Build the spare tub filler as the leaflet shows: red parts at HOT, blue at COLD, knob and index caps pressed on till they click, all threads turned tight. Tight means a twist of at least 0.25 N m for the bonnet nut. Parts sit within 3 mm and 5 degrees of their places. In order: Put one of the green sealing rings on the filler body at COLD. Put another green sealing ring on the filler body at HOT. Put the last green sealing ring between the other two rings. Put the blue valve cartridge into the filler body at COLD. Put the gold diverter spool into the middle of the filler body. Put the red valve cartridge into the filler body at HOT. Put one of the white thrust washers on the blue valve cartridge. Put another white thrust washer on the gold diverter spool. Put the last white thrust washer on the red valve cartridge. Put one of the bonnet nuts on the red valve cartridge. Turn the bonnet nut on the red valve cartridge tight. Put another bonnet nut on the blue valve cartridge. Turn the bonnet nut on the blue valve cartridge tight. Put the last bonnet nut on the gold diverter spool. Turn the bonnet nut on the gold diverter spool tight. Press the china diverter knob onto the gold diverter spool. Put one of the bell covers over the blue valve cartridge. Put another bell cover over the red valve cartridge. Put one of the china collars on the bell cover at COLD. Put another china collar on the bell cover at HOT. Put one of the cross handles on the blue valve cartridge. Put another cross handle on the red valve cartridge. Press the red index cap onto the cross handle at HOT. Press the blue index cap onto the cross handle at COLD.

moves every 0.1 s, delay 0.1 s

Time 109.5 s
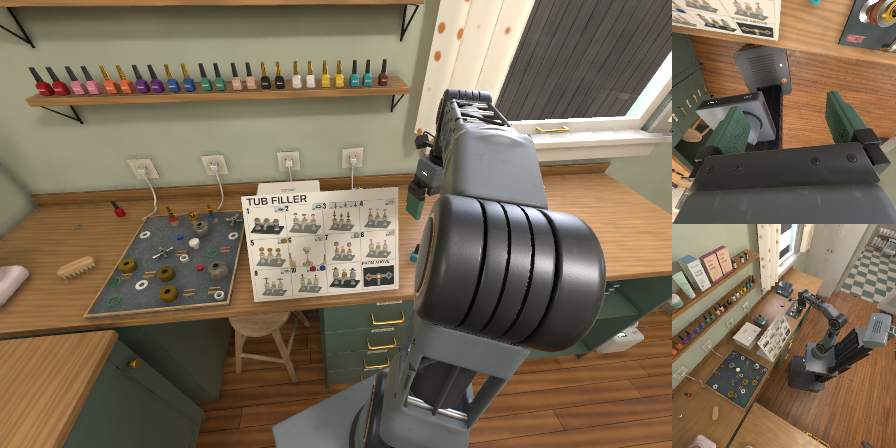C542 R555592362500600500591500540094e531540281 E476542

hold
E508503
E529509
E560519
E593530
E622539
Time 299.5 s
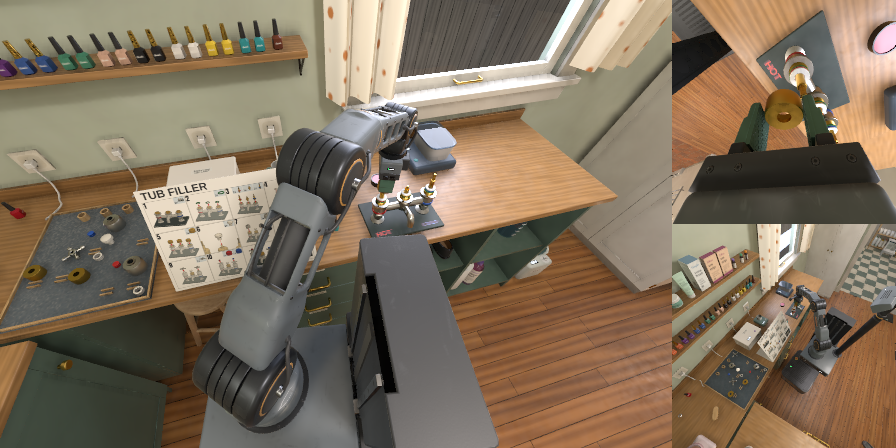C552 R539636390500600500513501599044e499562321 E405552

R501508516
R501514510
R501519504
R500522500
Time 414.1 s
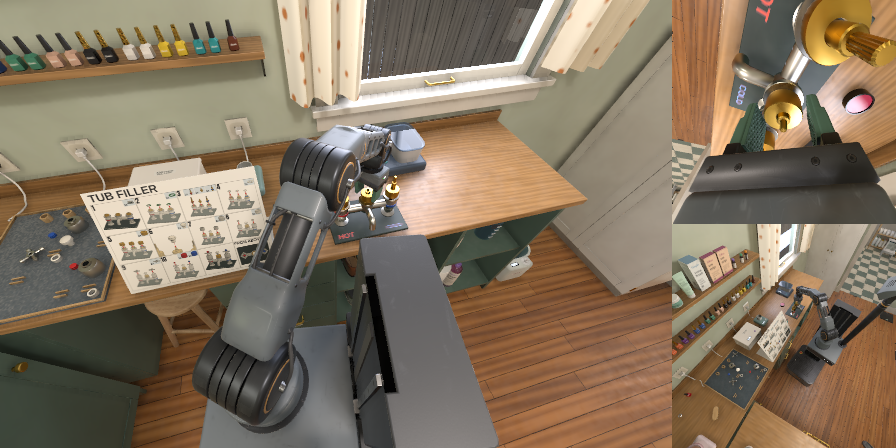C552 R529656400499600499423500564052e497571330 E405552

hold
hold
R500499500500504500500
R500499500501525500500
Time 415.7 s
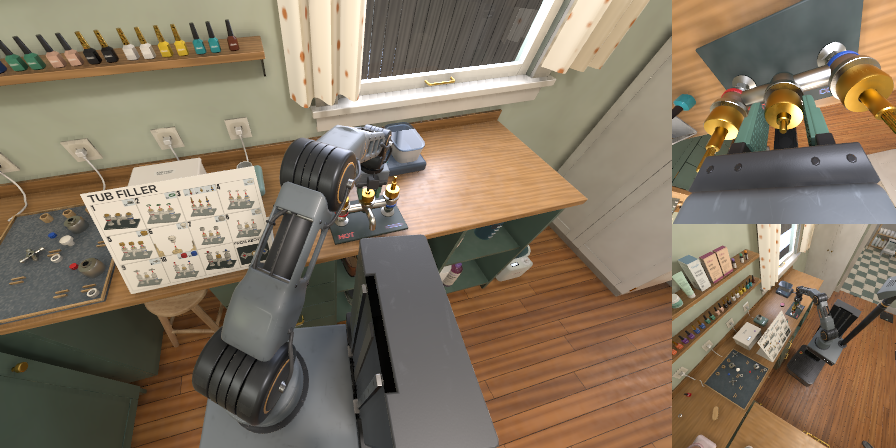C552 R529656400499600500600501500044e497571329 E405552

R500500499500561499500
R499500499499560500500
R499500499499560500500
R499500499499560500500
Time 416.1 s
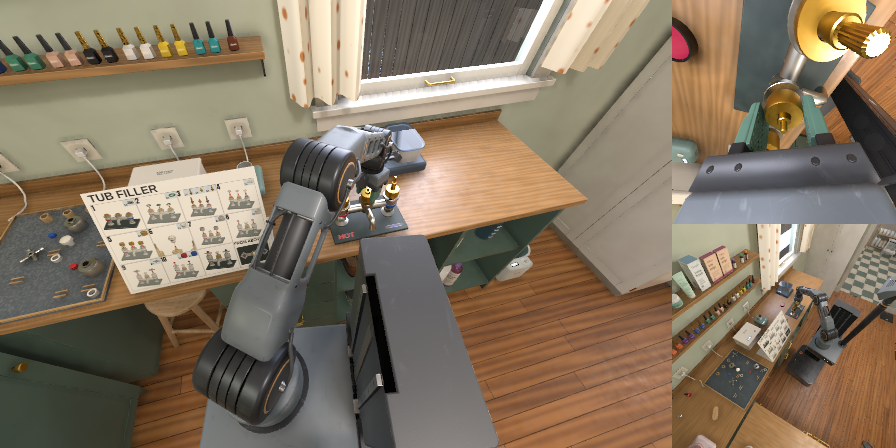C552 R529656400499600500563500422044e497571329 E405552

R499500499499561499500
R499500499499560499500
R499500500499560500500
R499500500499560500500
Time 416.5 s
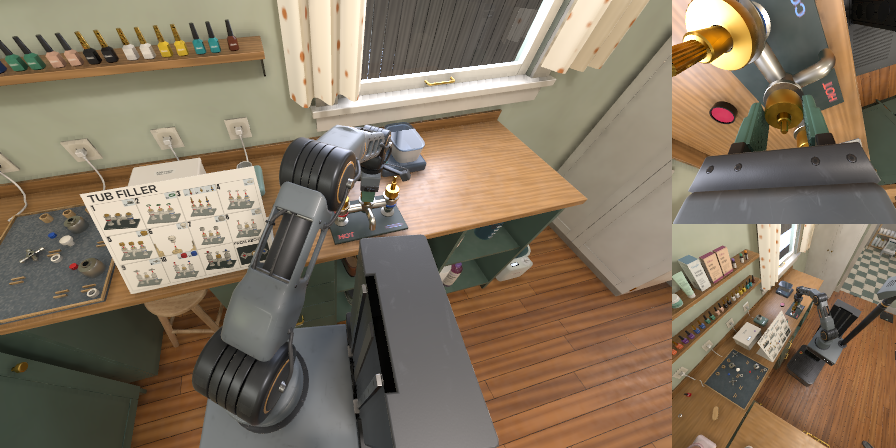C552 R529656399500600500479500402044e497571329 E405552

R499500500499560500500
R499500500500560500500
R499500500500561500500
R499500500500561500500
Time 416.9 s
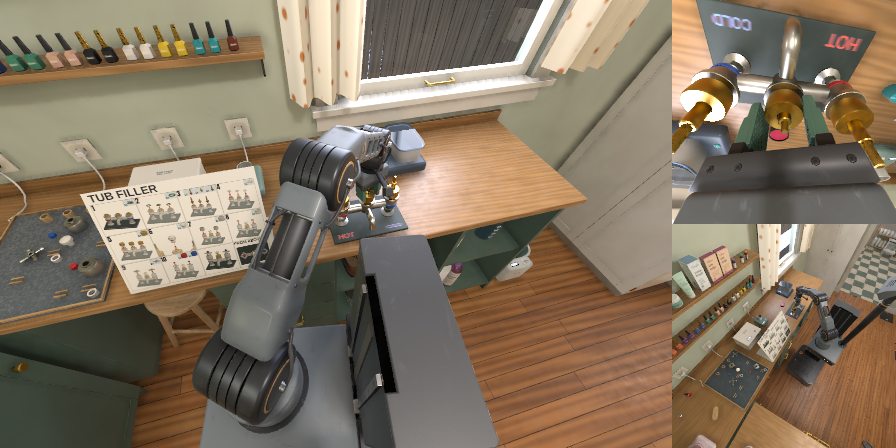C552 R529656399500600499411500455044e496571330 E405552

R499500500500556500510
R499499500500536500508
hold
hold
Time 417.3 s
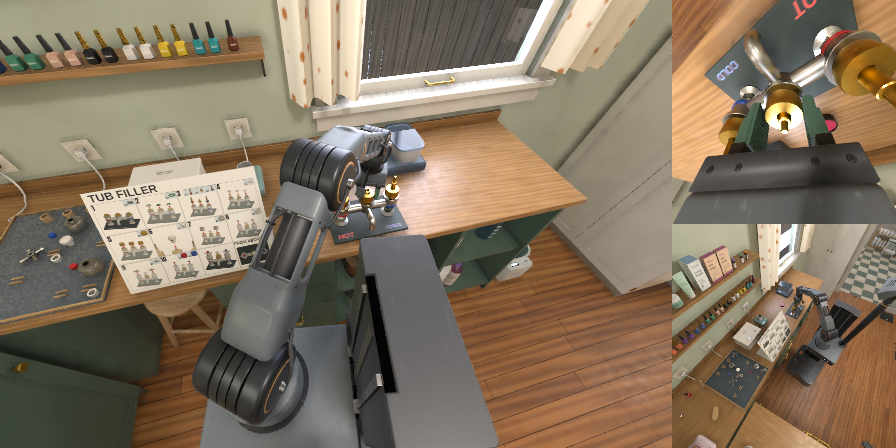C552 R529656399500600499402500519045e496571330 E405552

hold
R501500500500500500500
hold
hold
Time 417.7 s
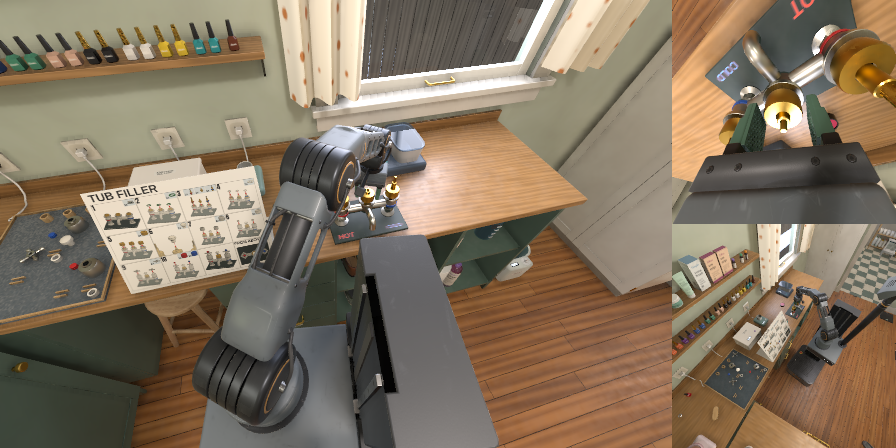C552 R529656400500600499402500519052e497571330 E405552

hold
R500500500500475500500
R500500500500450500500
R500500500500441500500
R499500500500440501500
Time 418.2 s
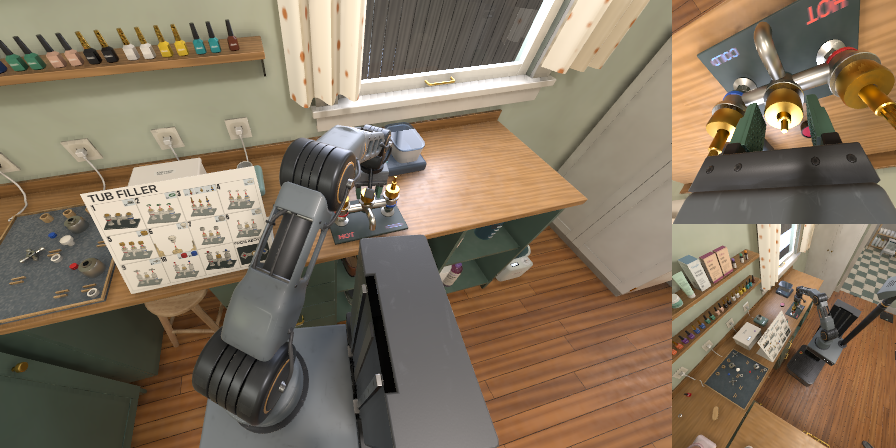C552 R529656400500600499400500494052e497571330 E405552

R499500500500440501500
R500500499500440500500
R500500499500440500500
R500500500500440500500
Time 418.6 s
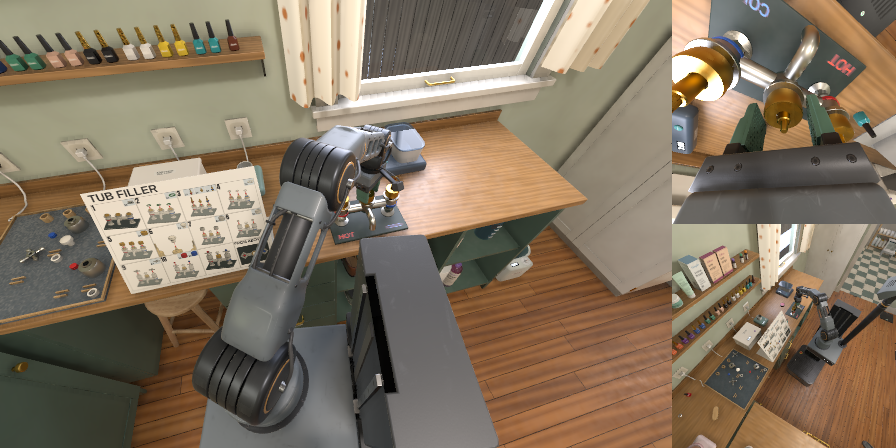C552 R529656400499600499441499419052e497571330 E405552

R500500500500440501500
R500500500500440501500
R500500500500440500500
R500500500500439500500
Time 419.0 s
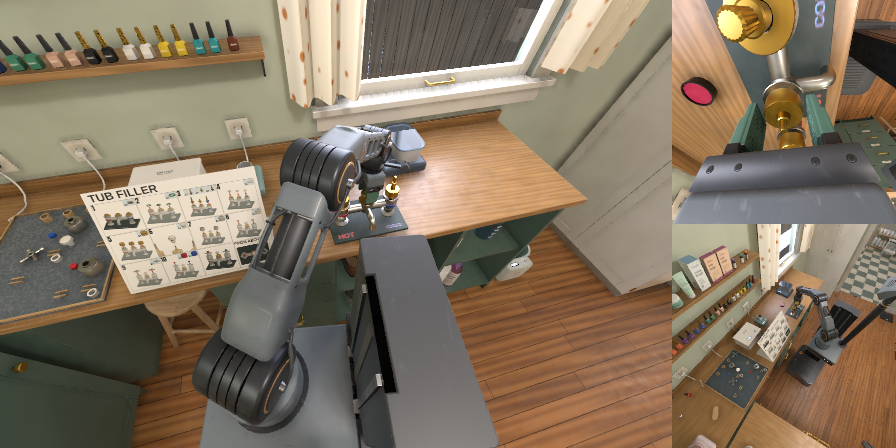C552 R529656399499600499537500407052e497571330 E405552

R500499500500440500500
R501500500500440500500
R500500500500440500500
R500500500500440500500
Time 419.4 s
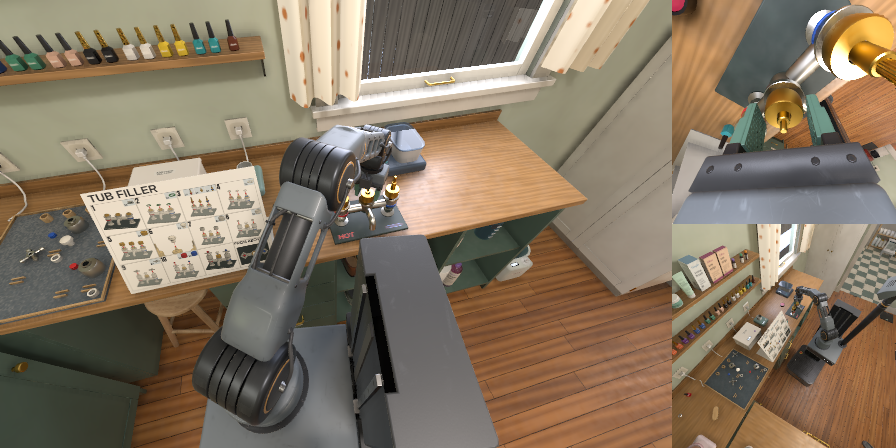C552 R529656399500600499592500460052e497571330 E405552

R500500500500440501500
R500500500500440501500
R500500500500440500500
R500499500500439500500
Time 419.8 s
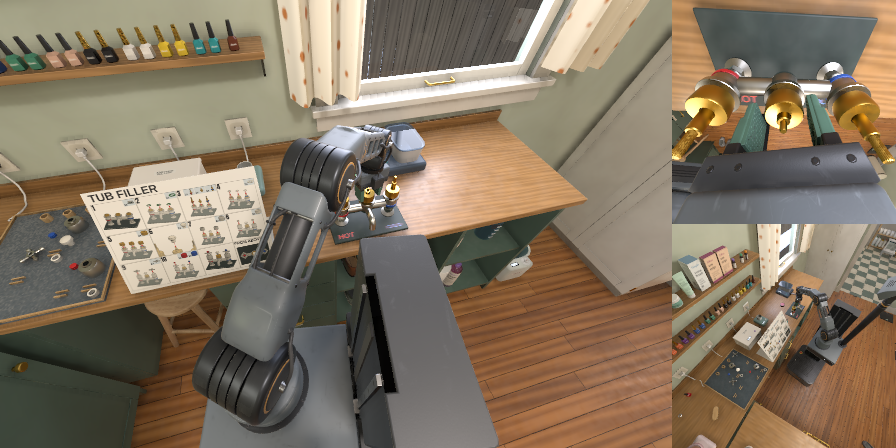C552 R529656399499600499583501555052e497571330 E405552

R500499500500440500500
R500500500500440500500
R500500500500440500500
R499500500500440500500
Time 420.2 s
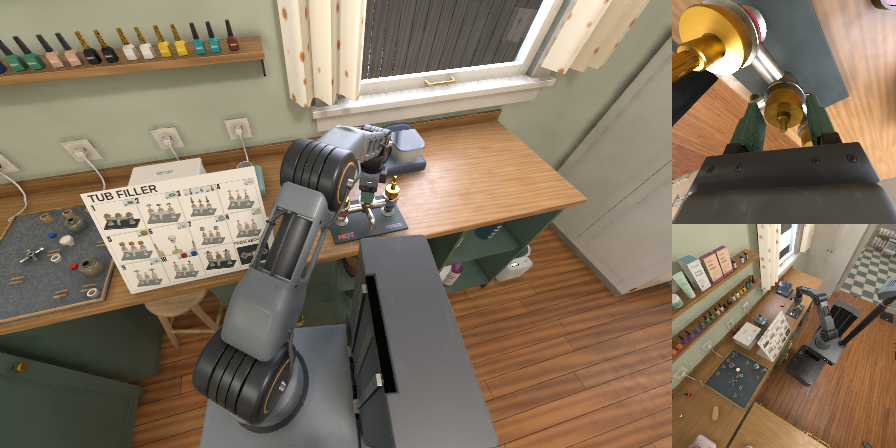C552 R529656400500600499520501598052e497571330 E405552

R500500500500440500500
R500500500500444501480
R500500500500464501500
hold
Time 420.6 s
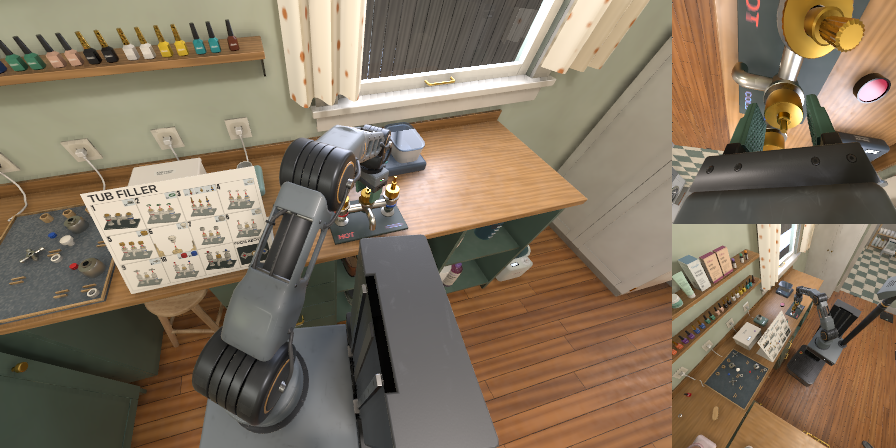C552 R529656400500600499430500571052e497571330 E405552

hold
hold
hold
R500500500500504500500
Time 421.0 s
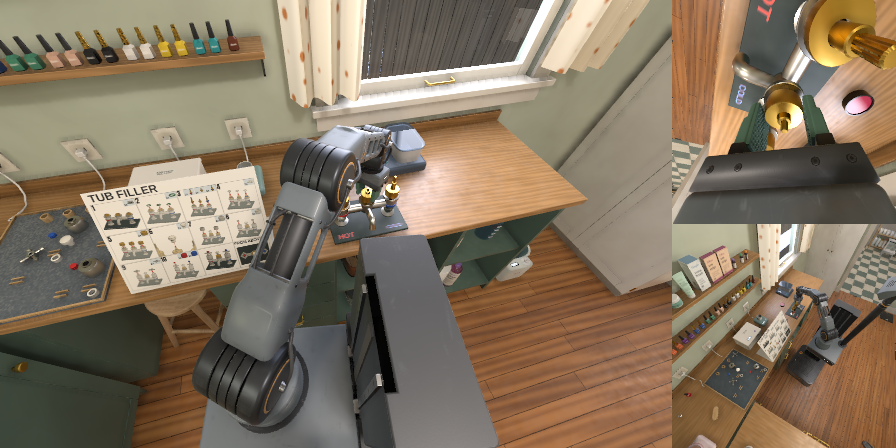C552 R529656400499600499422500563044e497571330 E405552

R500500500500525500500
R500500500500547499500
R500500500500558499500
R500500500500560499500
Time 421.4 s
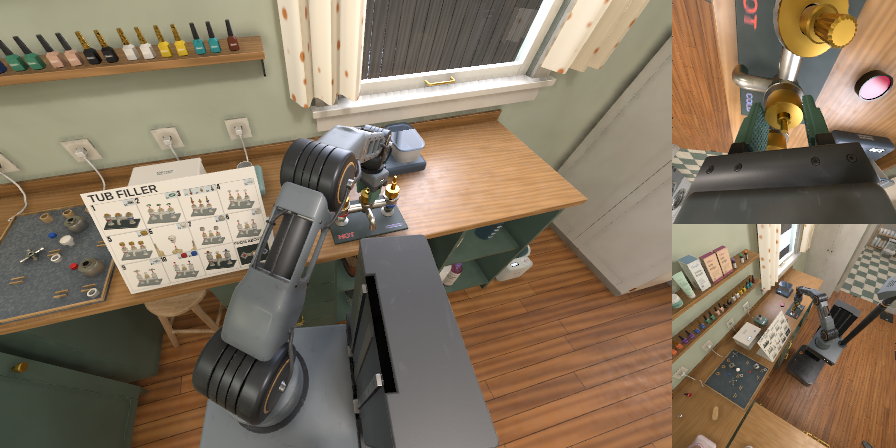C552 R529656400499600499449500586044e497571330 E405552

R500500500500560500500
R500500500500560500500
R500500500500560500500
R500500499500560500500
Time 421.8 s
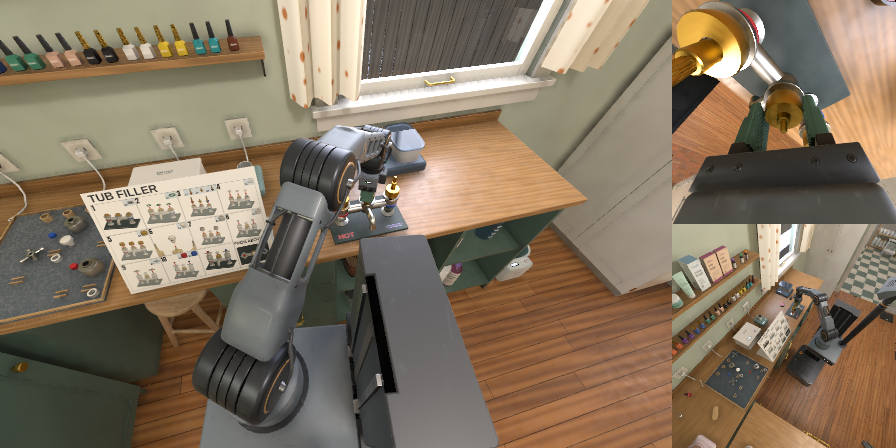C552 R529656400499600500534501594044e497571330 E405552

R500500499500561500500
R500500499499561500500
R500500499499560500500
R500500499500560500500
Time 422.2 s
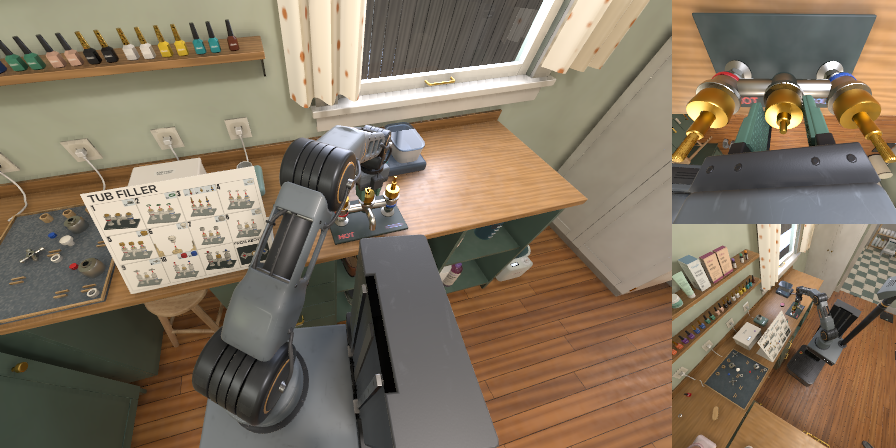C552 R529656400500600500595501532044e497571329 E405552

R500500499500560500500
R500500499500560500500
R499500499500560500500
R499500499500561500500
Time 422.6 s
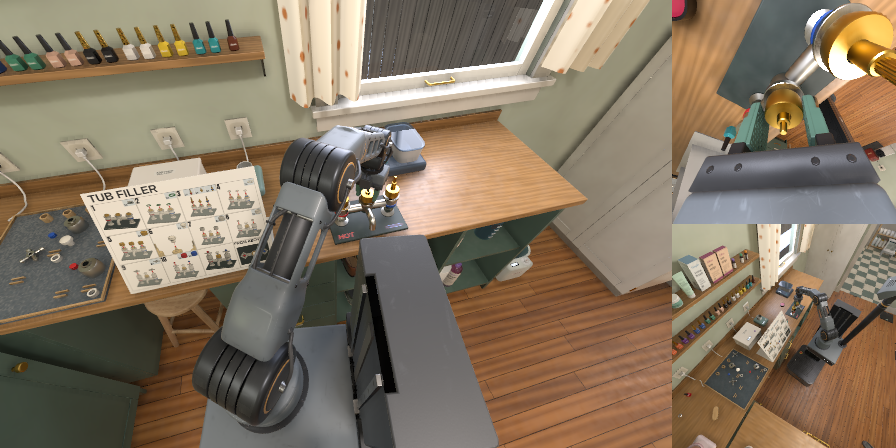C552 R529656400499600500585500447044e497571329 E405552

R499500499499560500500
R499500499499560500500
R499500499500560500500
R499500500500560500500
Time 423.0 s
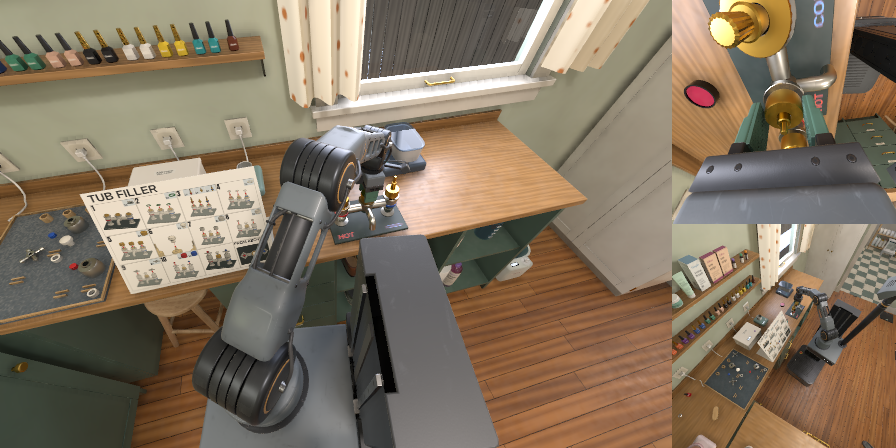C552 R529656400499600500512500401044e497571330 E405552

R499500500499560500500
R499500500499560500500
R499500500499560500500
R499500500500560500500
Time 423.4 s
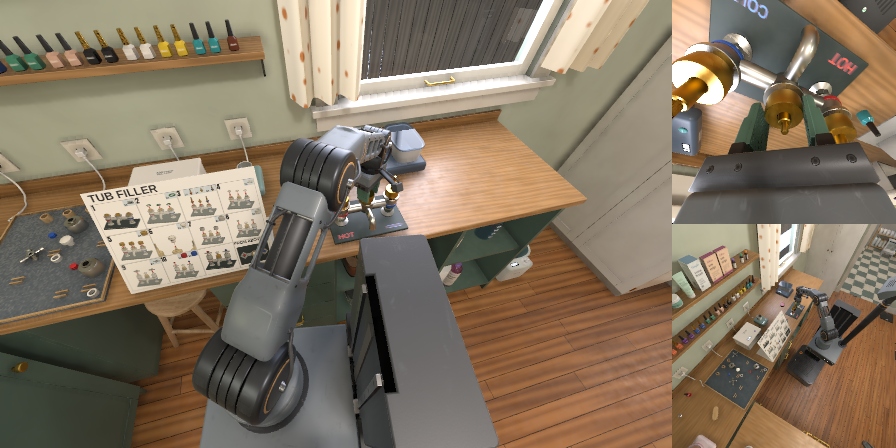C552 R529656400500600500430499428044e497571330 E405552

R499500500500560500500
R499500500500556500510
R499500500500536500508
hold
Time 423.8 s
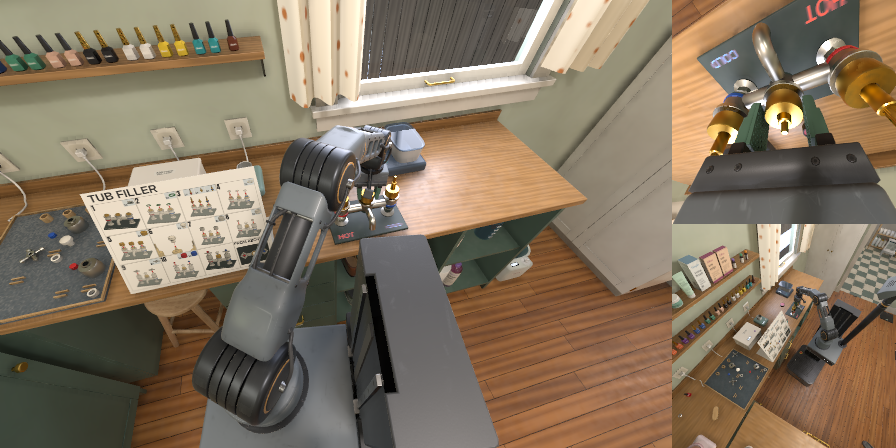C552 R529656400500600499400500507044e497571330 E405552

R500499500500502500500
hold
hold
hold
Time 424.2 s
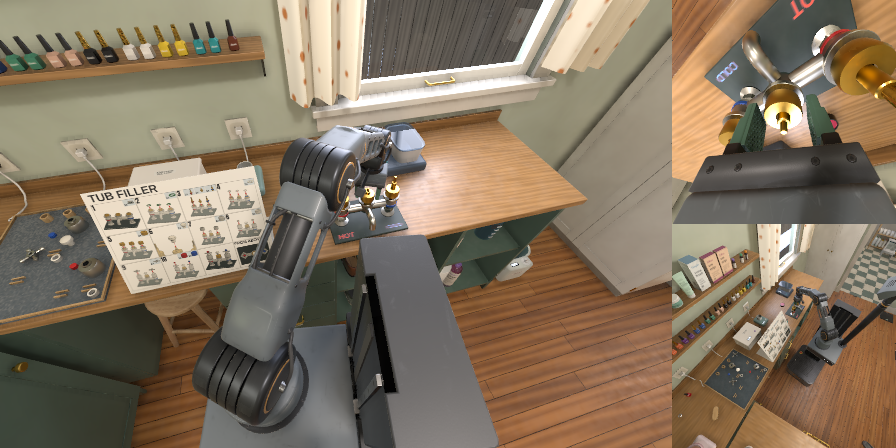C552 R529656400499600499402499519052e497571330 E405552

R500500500500478500500
R500500500500457500500
R500500500500448500500
R500500500500447500500
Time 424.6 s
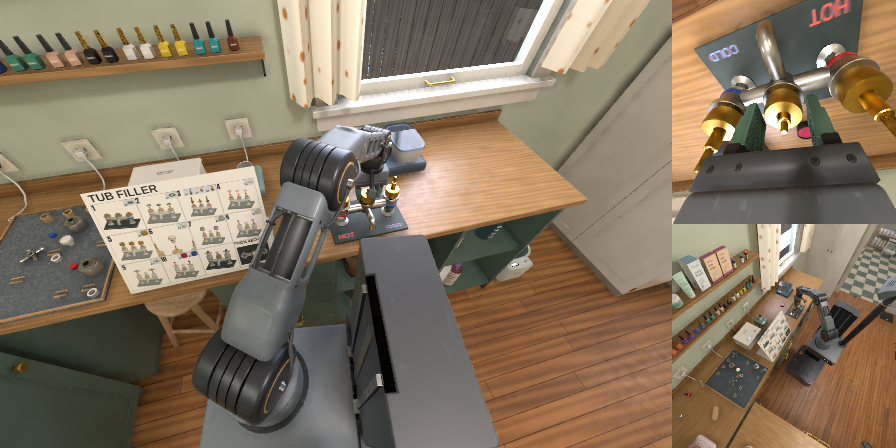C552 R529656400500600499402499479052e497571330 E405552

R500500500500447500500
R500500500500447500500
R500500500500446500500
R500500499500447501500
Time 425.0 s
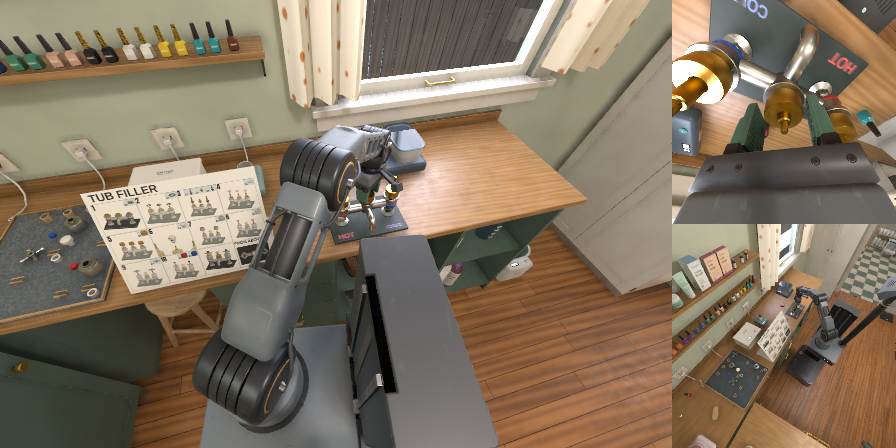C552 R529656400500600499447499415052e497571330 E405552

R500500499500448501500
R500500500500447500500
R500500500500447500500
R500500500500447500500
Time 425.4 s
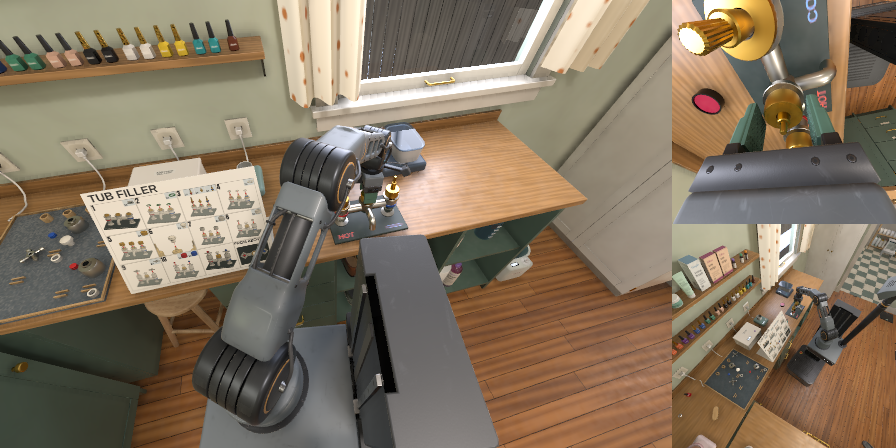C552 R529656399500600499522499402052e497571330 E405552

R500500500500447500500
R500500500500447500500
R500500500500447500500
R500500500500451500480
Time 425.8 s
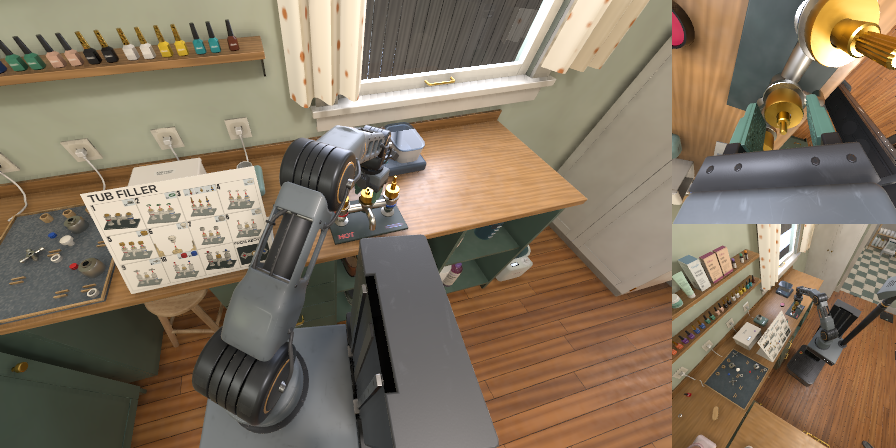C552 R529656399500600499584500446052e497571330 E405552

R500500500500469500500
R500499500500488500500
hold
hold
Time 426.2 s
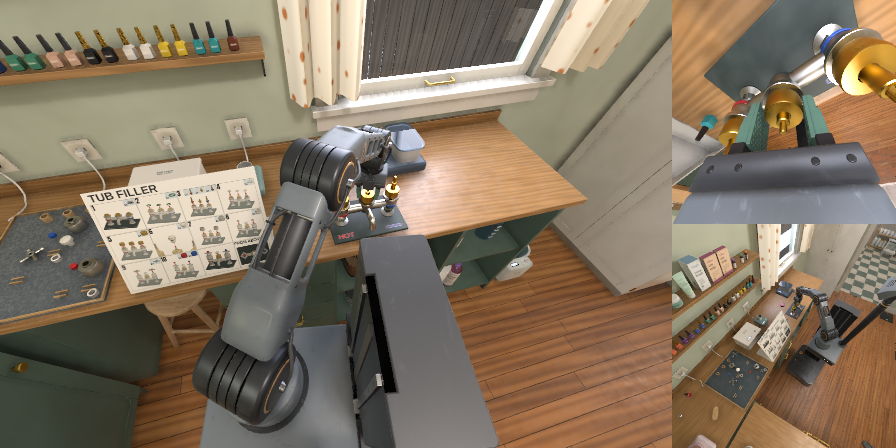C552 R529656399500600499598500482044e497571330 E405552

hold
R500500500500504500500
R500500500500522500500
R500500500500541500500
R500500500500550500500
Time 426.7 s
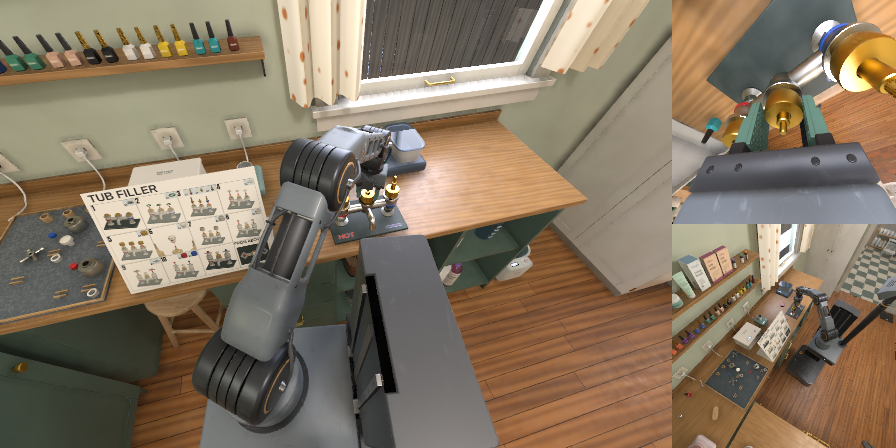C552 R529656399500600499595500469044e497571330 E405552

R500500500500552500500
R500500500500552500500
R500500500500552500500
R500500500500552500500
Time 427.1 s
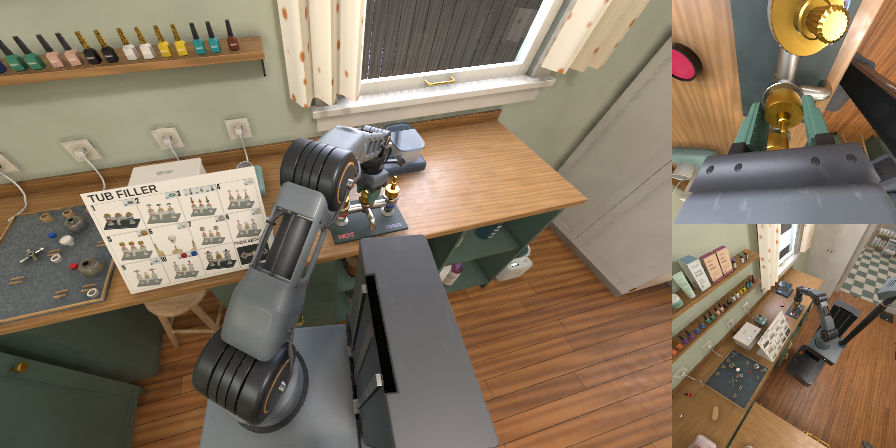C552 R529656399499600499548500412044e497571330 E405552

R500500500500552500500
R500500500500551500500
R500500500500551500500
R500500500500552500500
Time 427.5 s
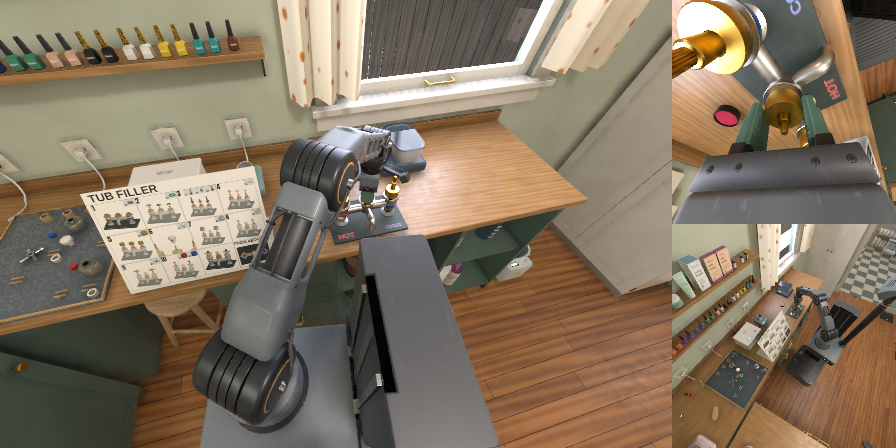C552 R529656400499600500474499403044e497571330 E405552

R500500499500548500500
R500500499500531500500
hold
hold
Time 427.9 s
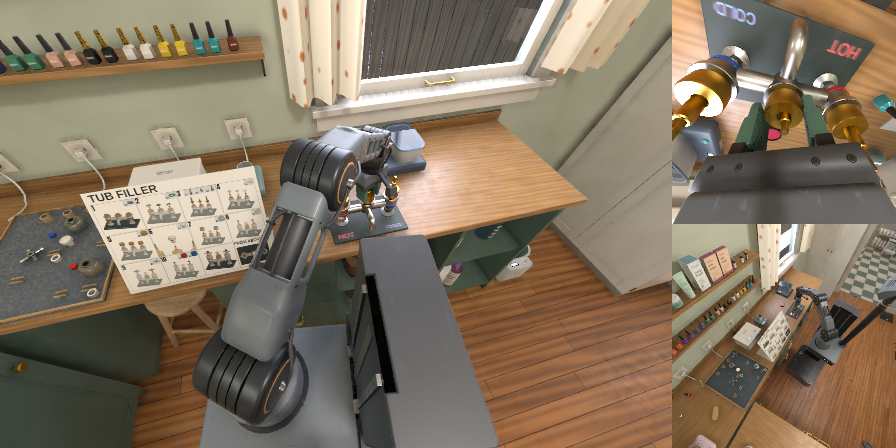C552 R529657399499600500423499436044e497571329 E405552

R500500499499501500500
hold
hold
R500500500500508500500
R500500500500515500500
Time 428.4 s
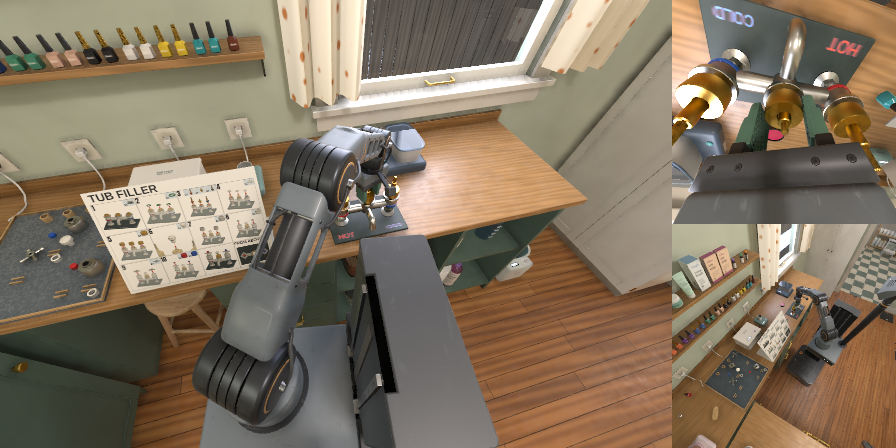C552 R529657400500600500420499440043e497571330 E405552

R499500500500512500500
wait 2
R500500499500502500512
hold
R499500500
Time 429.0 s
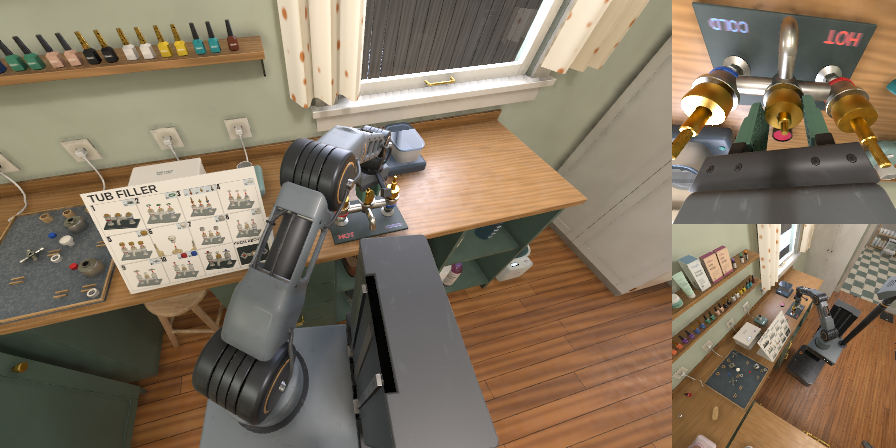C552 R529657400500600500413499450043e497571330 E405552

hold
R500500499
hold
R501499500
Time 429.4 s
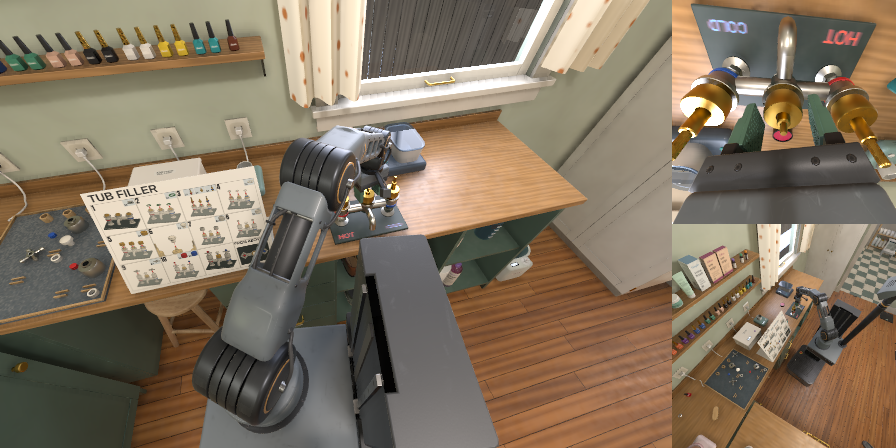C552 R529657399500600499413499451055e497571330 E405552

hold
hold
hold
R500490500
R499478500500499500500
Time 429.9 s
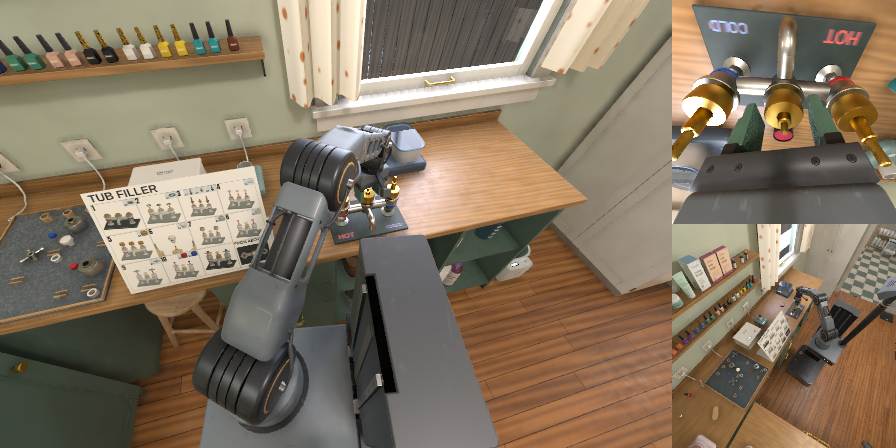C552 R529656400500600499413499451055e497571330 E405552

R494466498500497500500
R487460496500494500491
R473459491500487500500
R460463486499480500500
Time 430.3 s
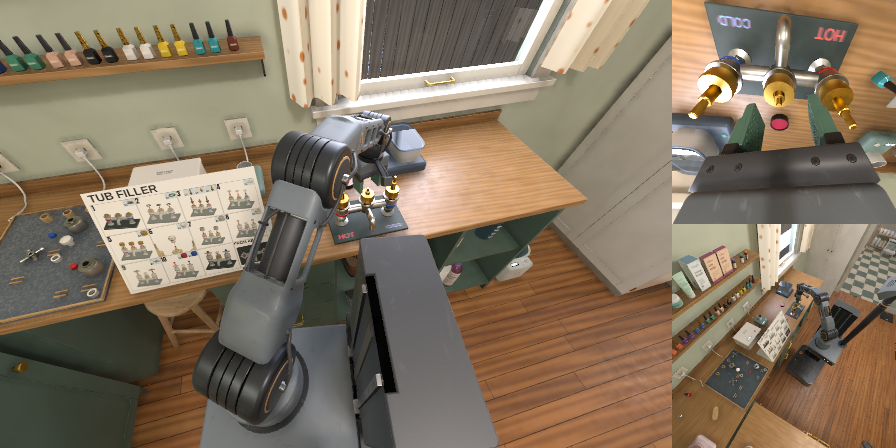C552 R526644399500600500415500447055e494565326 E405552

R452467483499476500500
R449470483500475500500
R448472482500475501500
R448473482499474501500
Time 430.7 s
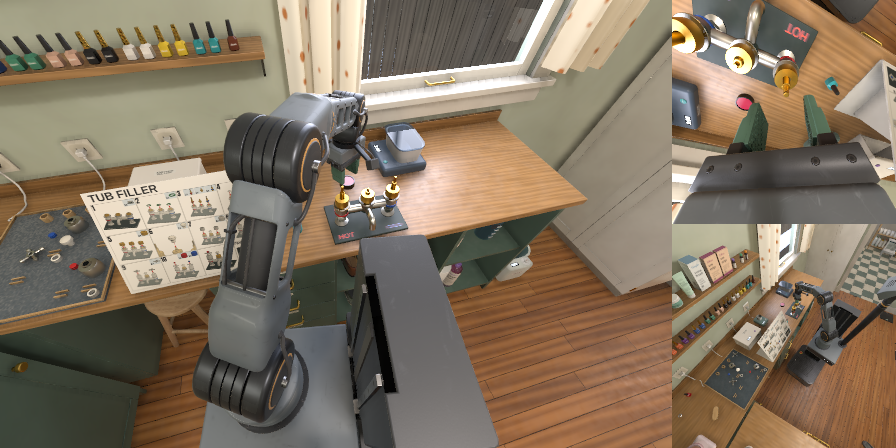C552 R508629393500600500436500423046e483552316 E405552

R447474483499474500500
R446476484499474500500
R444478485499475501500
R443481486499474501500
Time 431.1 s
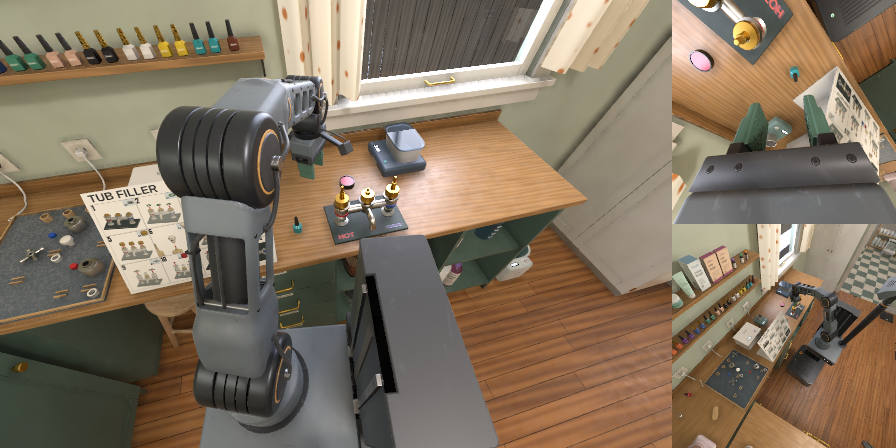C552 R485618386501600500470500405046e474544305 E405552

R441484487500474501500
R440487488500475500500
R439490488500475500500
R438492489499474501500
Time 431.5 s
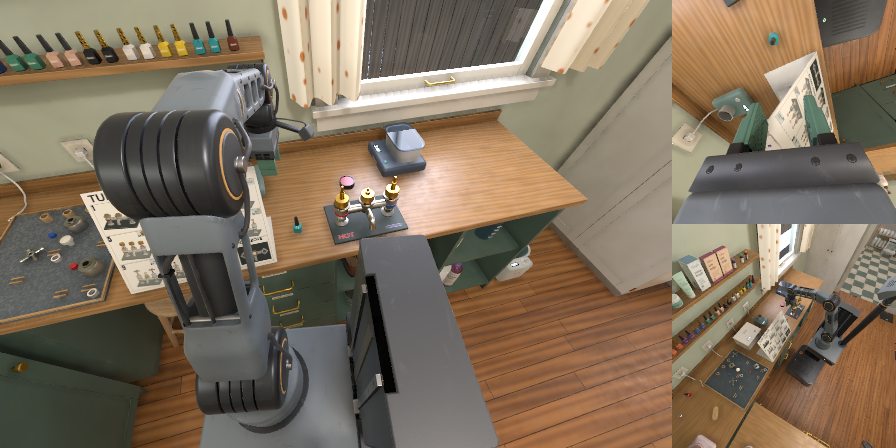C552 R460610380500600500507500400046e467541298 E405552

R436495490499474501500
R434498492500474500500
R434499492500475500500
R437500492499476501500
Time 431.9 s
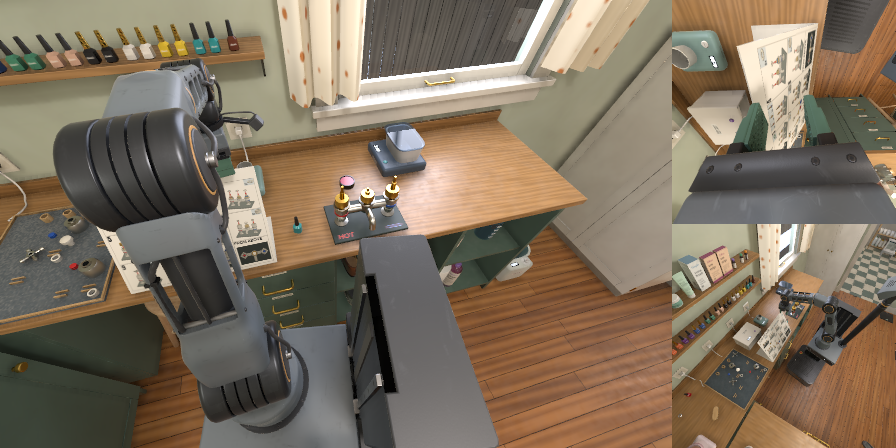C552 R434608376501600500544499410046e460541297 E405552

R446500493499479501500
R456501495500483501500
R469501497500489501500
R480500498500493500500
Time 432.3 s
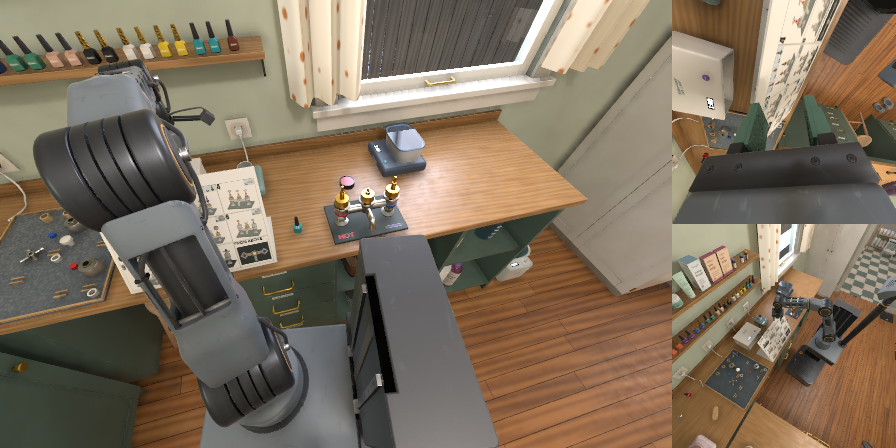C552 R411608373501600499569499428046e452544301 E405552

R490500499500496500500
hold
hold
hold
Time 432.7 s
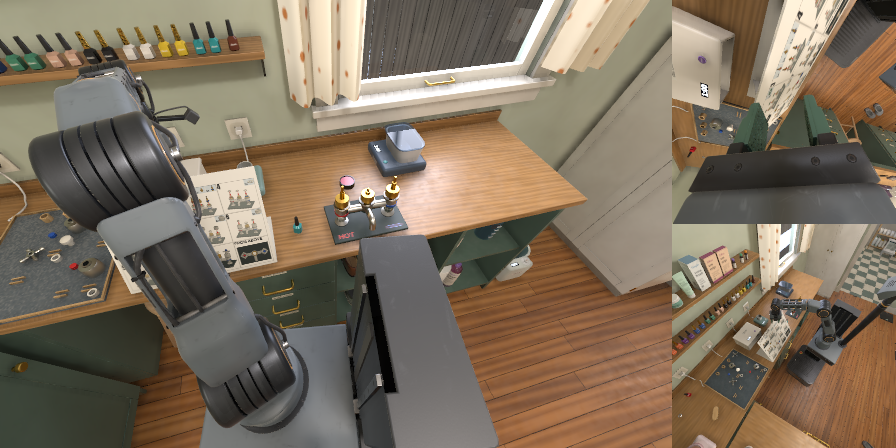C552 R405607373501600499574499433046e449545302 E405552

B502500500
B511500500
B523500500
B535500499
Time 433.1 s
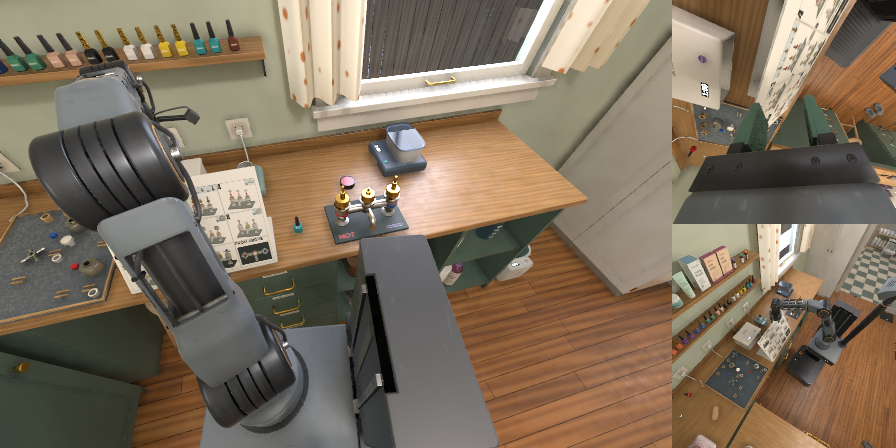C552 R405607373500600499574499432046e448545302 E405552

B545500498
B553500497
B560500497
B564500497
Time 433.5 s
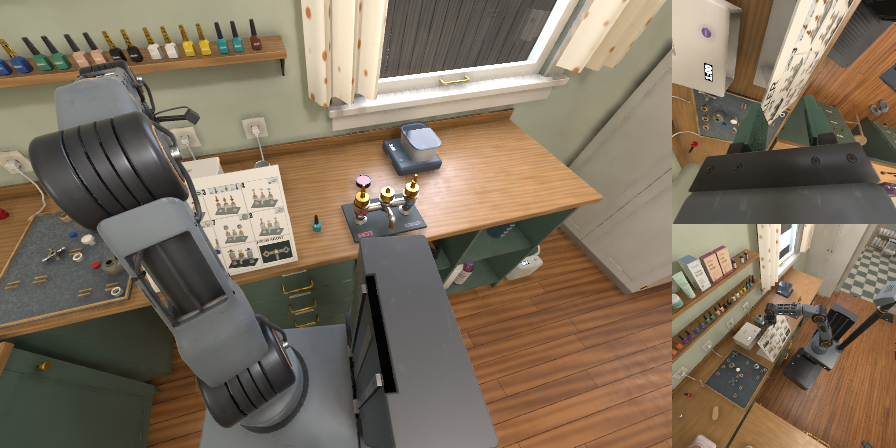C552 R405607373500600499574499432046e449545302 E405552

B566500497
B566500497
B563500497
B557500498
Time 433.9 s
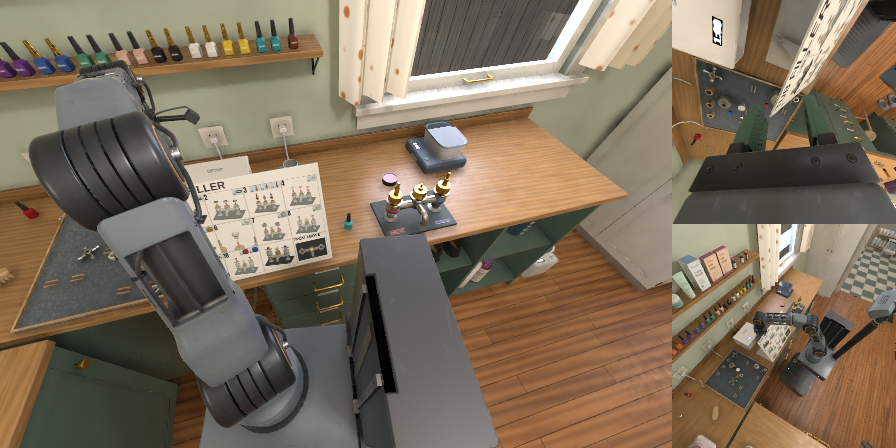C552 R405608373500600499574499432046e449545302 E405552

B550500498
B541500499
B530500499
B518500500
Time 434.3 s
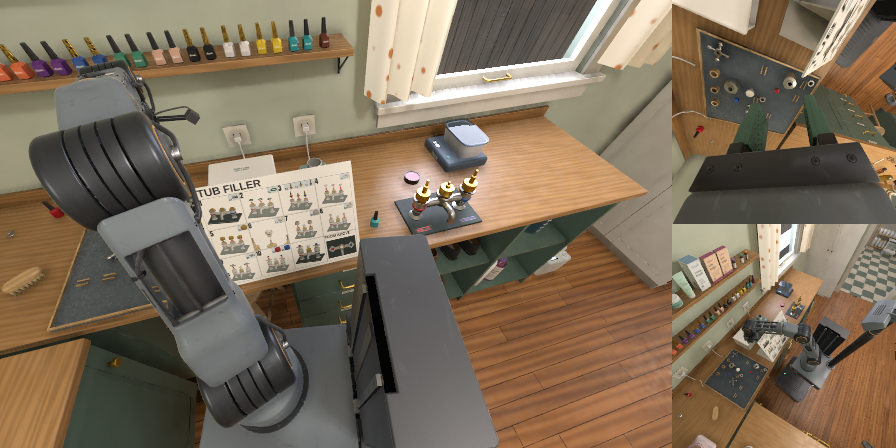C552 R405608373501600499574499432046e450546302 E405552

hold
hold
hold
hold
